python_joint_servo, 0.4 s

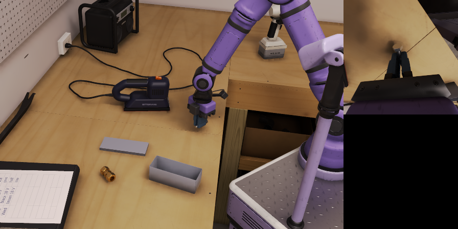R joints -25 29 9 128 -10 24 -55, 623 181 37, -1 0 -100, -99 -12 1, 8. Camera -393 1103 986, 66 -51 -56, -59 -81 5
arm.servo_j([-0.435, 0.509, 0.157, 2.226, -0.172, 0.418, -0.961])
arm.gripper.move(0.008)

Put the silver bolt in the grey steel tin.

arm.servo_j([-0.574, 0.384, 0.137, 2.225, -0.094, 0.547, -0.694])
arm.gripper.move(0.001)
